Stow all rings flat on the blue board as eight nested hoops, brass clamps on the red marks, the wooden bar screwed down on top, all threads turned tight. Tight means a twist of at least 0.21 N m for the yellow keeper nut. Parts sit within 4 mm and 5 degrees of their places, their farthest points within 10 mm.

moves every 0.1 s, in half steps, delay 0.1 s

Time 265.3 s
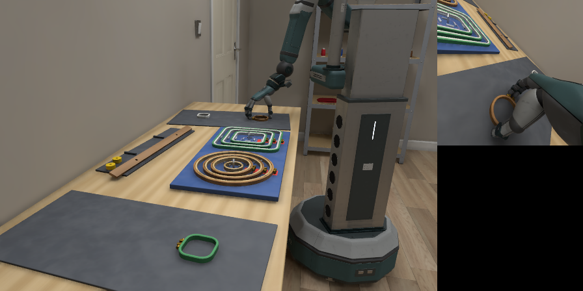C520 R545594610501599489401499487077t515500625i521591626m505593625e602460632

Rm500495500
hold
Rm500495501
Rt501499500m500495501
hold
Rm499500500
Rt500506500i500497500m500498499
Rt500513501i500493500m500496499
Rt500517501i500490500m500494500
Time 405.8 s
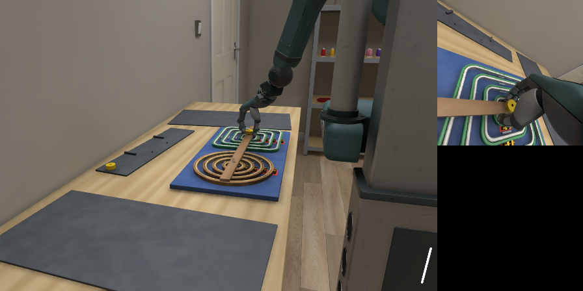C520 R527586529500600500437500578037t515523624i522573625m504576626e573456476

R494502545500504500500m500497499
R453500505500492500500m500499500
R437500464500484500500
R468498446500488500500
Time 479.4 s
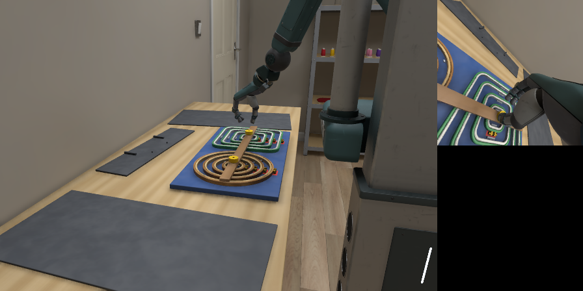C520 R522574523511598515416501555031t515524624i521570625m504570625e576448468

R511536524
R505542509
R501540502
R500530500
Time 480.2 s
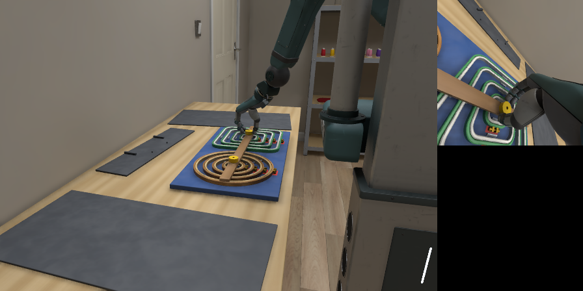C520 R525586531512598517417500556031t515524624i521570625m504570625e572457477

hold
hold
R500500500
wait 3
R501500497t500505500i500495500m500495500
R501502497500498500500
Rt500505500i500495500m500494500
R500500500500500500500t500499500i500495500m500494500
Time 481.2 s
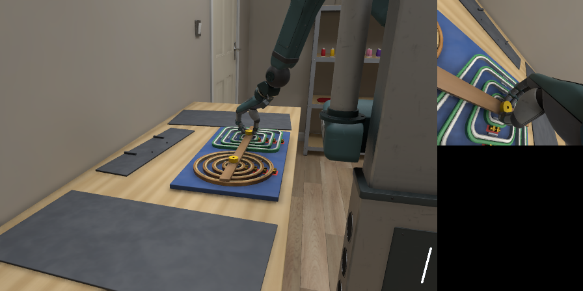C520 R525587531512598518417500556024t515527624i521566625m504566626e572457477

Ri500494500m500494500
Rt500502500i500498500m500499500
Rt501516496i500492497m500497498
Rt503528491i499485494m500493496
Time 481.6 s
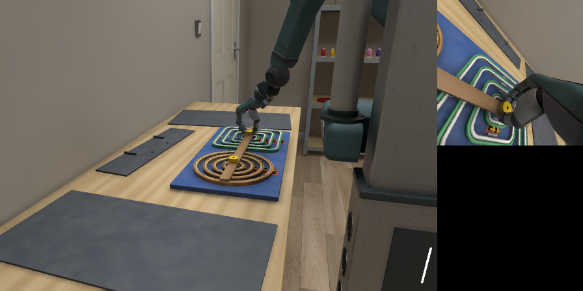C520 R525586531512598518417500556022t515526625i521563626m504563626e572457477

Rt504535485i499479490m500489494
Rt503533486
Rt503533486i498478491m501488495
Ri498479492
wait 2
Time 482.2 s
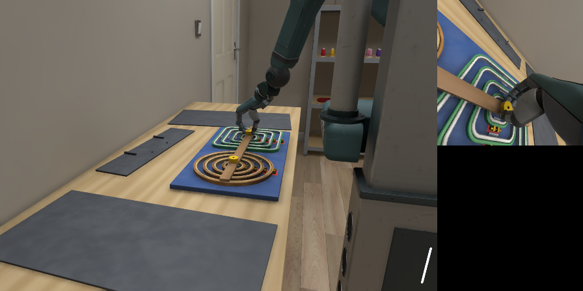C520 R525587531512598517417500556018t515530624i521562625m504563625e572457477

hold
hold
R501500502497506503500
R501502502491514505500
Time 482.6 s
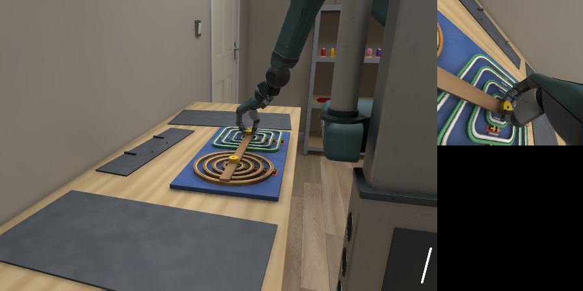C520 R525587531512598517418500557017t516530624i524561625m504563625e572457477

R501502504488520509500
R503504503487524511500
R503504503487526511500
R503504503487524511500t506533486m500487495
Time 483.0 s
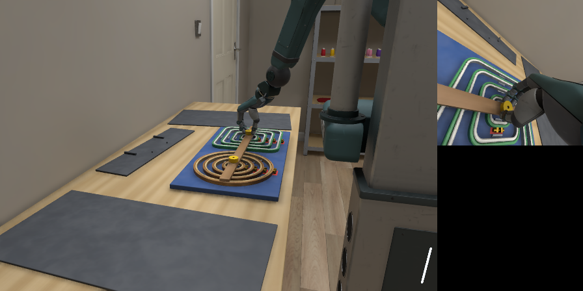C520 R525587531507599507427500568017t513530624i524560625m504563625e572457477

R503504503492516507500
hold
hold
R503504503496510506500t509533486i495480491
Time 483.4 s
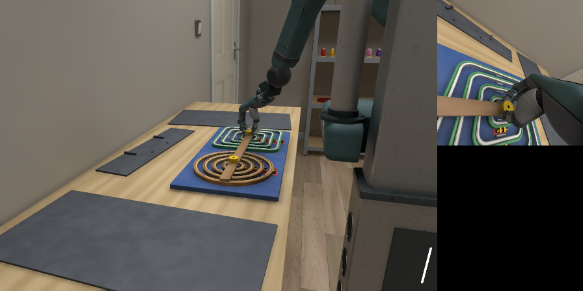C520 R526587531503600502434500575016t512530624i525560625m503562625e573457478

R504504505491520510500
R504504505493516509500
hold
hold
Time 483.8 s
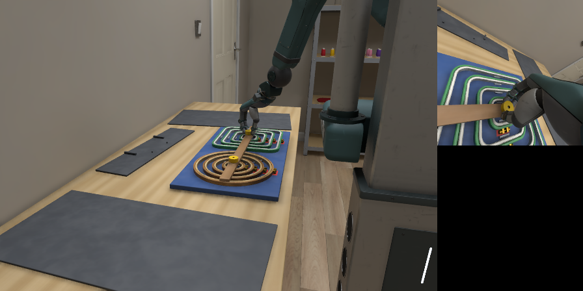C520 R525587531498600498441500580016t511530624i523560625m503563625e573457478

R508504505496512506500t512533486
R509504507492522512500
R509504507493516509500
R508504505497508503500
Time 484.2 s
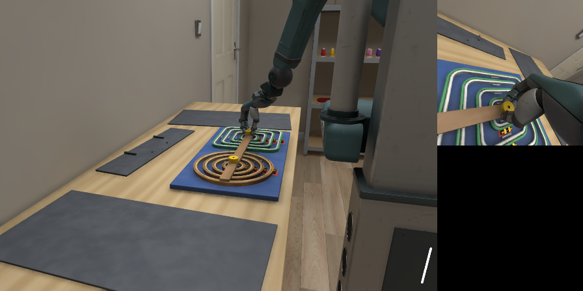C520 R525587531492600496448500585016t511530624i523560625m503563625e573457478

hold
Rt513534485
R508504505498504501500
R510504505496512506500
R511504506494520511500
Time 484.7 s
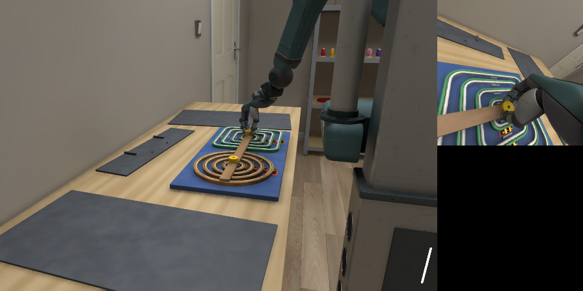C520 R525587531491599495450500586016t512530624i523560625m503563625e573457478

R510504505494518511500t514534485i497479490m502487495
hold
R508504505498504501500
R508504503
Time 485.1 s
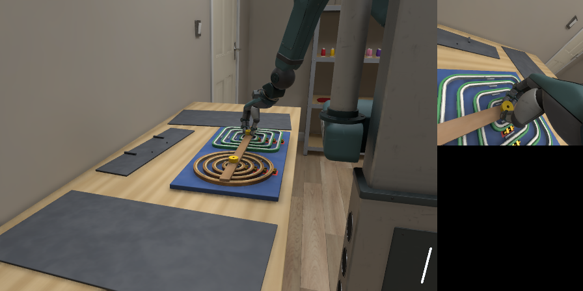C520 R526587531485599494457499590017t513530624i524560625m505562624e574457479

R508504503498504501500t513534485i495478490m500488496
R510504503497512508500
R511506502492520514500
R506506500494516511500i503479492m500491497
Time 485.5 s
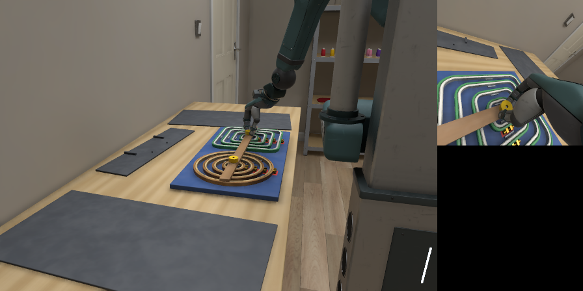C520 R526587532483598493460499591018t516529624i516563625m505560624e574457479

hold
hold
Rt509535485i502477491m500493498
R500500500500500500500 B500500500
hold
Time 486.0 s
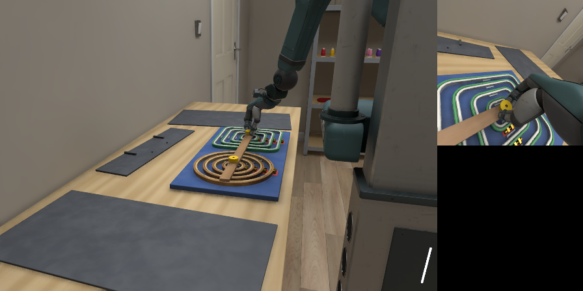C520 R526587532478597493466499594017t517529624i518563626m505560624e574457479

hold
hold
R500500500500500500500
Rt507535485i501476490
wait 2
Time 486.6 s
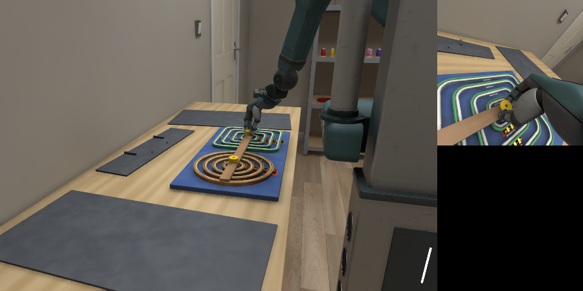C520 R527587532479597493465499594017t517529624i520563626m504559624e574457479

Rt507533486i501477491m500494498
Rt503517495i501489496m500497499
Rt500499500i499500500m500501500
Rt500498500i499502500m500503500
Rt500496500i499504500m500505500
Rt500494500i500507500m500509501
Ri501506499m500509501
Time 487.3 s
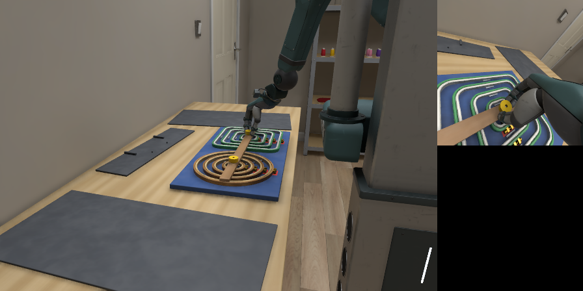C520 R527587532478597493465499594025t516525624i519567626m504563624e574457479

Rt499498500i502503500
Rt499501500i502500500m500505501
Rm500504501
Rm500504502
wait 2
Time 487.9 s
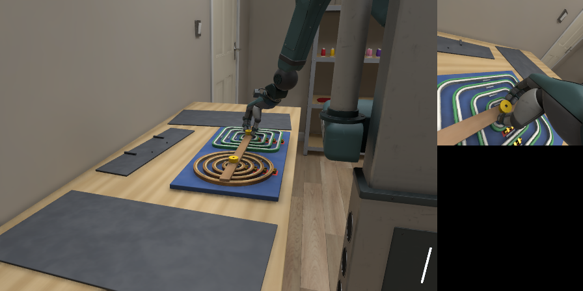C520 R527587532478597493465499594033t515523625i521571626m504570625e574457479

R500500500
R500494500498502501500
R501482497m499503501
R500466496m499500500
R501452491501496497500t500494500i500505500m500504499
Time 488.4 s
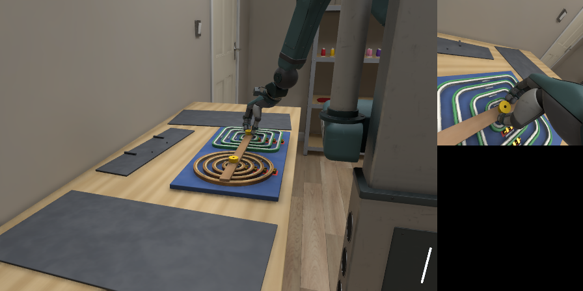C520 R527585532478597493466499594034t515523625i521571626m504573626e575456478

R501442480503486490500t500486500i500514500m500511499
R502436471505478485500
R502432465507474484500m500507500
R503432463507472484500
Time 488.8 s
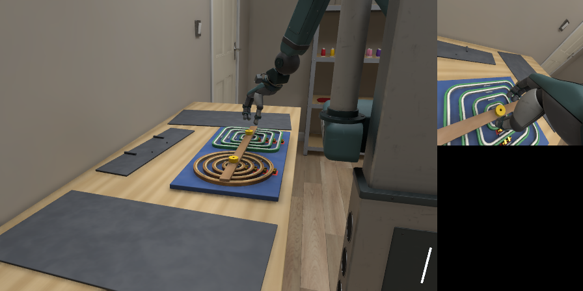C520 R527573528484599493457499590055t515512625i521582626m504582625e580448470

R503434464507472484500
R504440466507474484500
R503454475505480490500
R500470483503488492500
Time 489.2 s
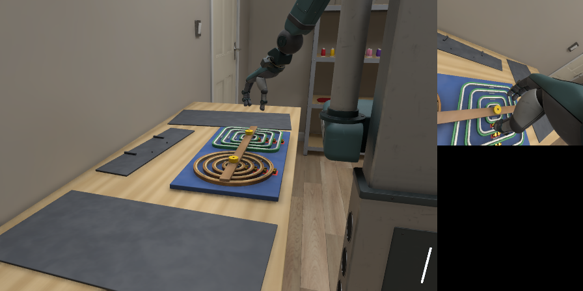C520 R529559521497600497440500580060t515509625i521585626m504584625e588439458

R499486492
R499496496499498498500
R500500500500500500500
hold
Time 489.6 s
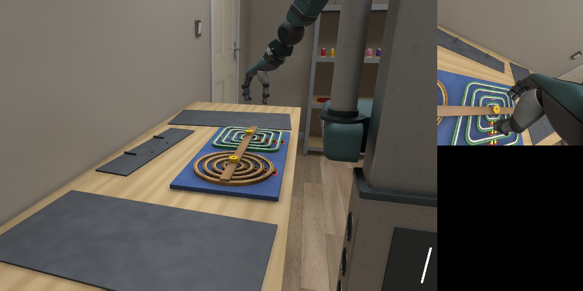C520 R529555518500600499435501576060t515509625i521585626m504584625e590438454

R500500500
hold
hold
hold
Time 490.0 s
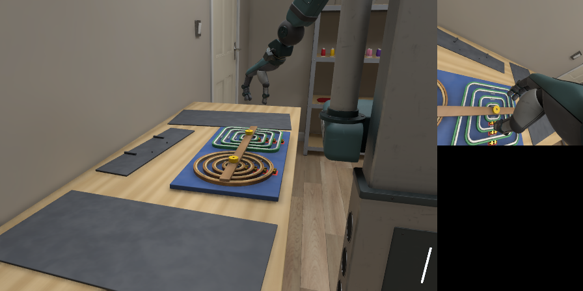C520 R529555519500600499435501576060t515509625i521585626m504584625e590438454

hold
hold
